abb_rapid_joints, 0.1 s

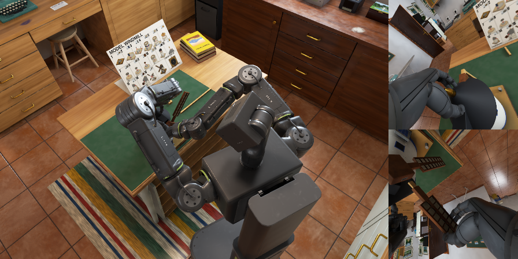R joints 100 5 -100 117 18 -53 -41, 436 207 324, 87 48 13, -26 66 -71, 30, tips 12 16 104, 19 60 105, 5 59 106, -8 36 47, -18 35 43. L joints 130 13 -140 96 94 -70 120, 567 147 252, 1 1 -100, -64 -77 -1, 40, tips 12 -13 104, 20 -65 105, 5 -66 104, -8 -34 53, -18 -33 48. Torso joints 685. Base. Camera -288 336 1226, 55 -25 -80, -45 -89 -3
T_ROB_R: MoveAbsJ [99.6,5.5,-100.5,117.2,18.1,-53.0,-41.0], vmax, fine, tool0;
T_ROB_R: g_MoveTo 30.4;
T_ROB_R: Set_thumb [12.1,16.4,104.3];
T_ROB_R: Set_index [19.3,59.5,105.3];
T_ROB_R: Set_middle [4.8,59.4,105.6];
T_ROB_R: Set_ring [-8.2,36.0,47.0];
T_ROB_R: Set_little [-18.3,34.7,42.9];
T_ROB_L: MoveAbsJ [130.1,13.2,-140.1,96.1,93.5,-69.8,120.0], vmax, fine, tool0;
T_ROB_L: g_MoveTo 39.7;
T_ROB_L: Set_thumb [12.5,-13.4,103.9];
T_ROB_L: Set_index [20.3,-64.8,105.1];
T_ROB_L: Set_middle [4.7,-66.4,104.2];
T_ROB_L: Set_ring [-7.9,-34.5,53.2];
T_ROB_L: Set_little [-18.2,-33.0,47.6];
Set_torso [684.7];
Set_base [0.0,0.0,0.0];

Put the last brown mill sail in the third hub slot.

T_ROB_R: MoveAbsJ [99.6,5.7,-100.5,116.8,18.3,-52.4,-41.1], vmax, fine, tool0;
T_ROB_R: g_MoveTo 15.6;
T_ROB_R: Set_thumb [14.6,40.5,97.4];
T_ROB_R: Set_index [18.9,48.5,102.4];
T_ROB_R: Set_middle [4.5,46.6,101.3];
T_ROB_R: Set_ring [-8.3,36.2,46.8];
T_ROB_R: Set_little [-17.7,34.0,43.5];
T_ROB_L: MoveAbsJ [129.2,13.2,-140.3,95.8,93.5,-69.4,119.8], vmax, fine, tool0;
T_ROB_L: g_MoveTo 25.1;
T_ROB_L: Set_thumb [12.8,-22.4,103.1];
T_ROB_L: Set_index [19.8,-60.7,104.1];
T_ROB_L: Set_middle [4.8,-62.0,104.4];
T_ROB_L: Set_little [-18.1,-33.1,47.5];
